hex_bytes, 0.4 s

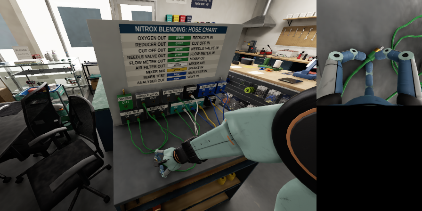R 16 554 342, -45 84 30, 14 -27 95, 21, tips 0 -18 133, 19 11 132, -14 8 133. Base. Head -17 32. Camera 562, 0 52 85, 100 0 0

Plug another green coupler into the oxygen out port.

800800800800800800E3480083A80081380D806805808803800800800800800
